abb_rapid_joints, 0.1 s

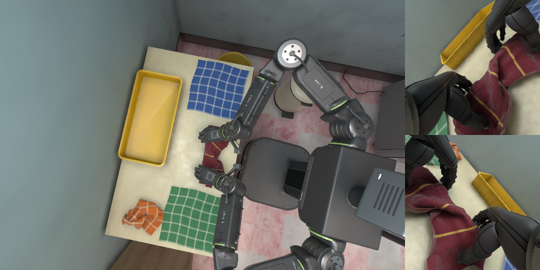R joints 99 39 -114 118 48 -55 76, 496 -72 16, 0 0 -100, 94 35 0, 64, tips 12 1 105, 18 78 105, 4 77 105, -10 78 102, -22 73 92. L joints 105 31 -121 123 47 -65 100, 475 65 16, 0 0 -100, -99 10 0, 67, tips 12 1 105, 18 -79 106, 4 -79 105, -11 -79 102, -23 -82 89. Torso joints 587. Base. Camera 517 -6 995, 2 -7 -100, -97 -26 0
T_ROB_R: MoveAbsJ [98.5,38.7,-114.1,118.2,48.3,-55.2,76.4], vmax, fine, tool0;
T_ROB_R: g_MoveTo 63.8;
T_ROB_R: Set_thumb [12.5,0.7,104.9];
T_ROB_R: Set_index [17.7,77.7,105.5];
T_ROB_R: Set_middle [3.6,76.5,105.1];
T_ROB_R: Set_ring [-10.3,78.1,102.2];
T_ROB_R: Set_little [-22.2,73.4,92.1];
T_ROB_L: MoveAbsJ [104.6,31.2,-120.6,122.6,47.4,-65.2,100.5], vmax, fine, tool0;
T_ROB_L: g_MoveTo 67.0;
T_ROB_L: Set_thumb [12.5,0.5,104.6];
T_ROB_L: Set_index [18.0,-79.5,105.8];
T_ROB_L: Set_middle [3.5,-78.7,105.3];
T_ROB_L: Set_ring [-10.7,-79.1,102.1];
T_ROB_L: Set_little [-23.5,-81.9,88.9];
Set_torso [586.6];
Set_base [0.0,0.0,0.0];

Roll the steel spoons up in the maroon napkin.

T_ROB_R: g_MoveTo 57.2;
T_ROB_R: Set_thumb [12.5,3.7,104.9];
T_ROB_R: Set_index [17.7,73.7,105.5];
T_ROB_R: Set_middle [3.7,71.5,105.1];
T_ROB_R: Set_ring [-10.3,73.1,102.2];
T_ROB_R: Set_little [-23.2,70.4,92.1];
T_ROB_L: g_MoveTo 60.1;
T_ROB_L: Set_thumb [12.5,-3.5,104.6];
T_ROB_L: Set_index [18.0,-76.5,105.9];
T_ROB_L: Set_middle [3.6,-73.7,105.3];
T_ROB_L: Set_ring [-10.7,-74.1,102.1];
T_ROB_L: Set_little [-23.4,-80.2,89.8];
Set_base [0.1,0.0,0.0];
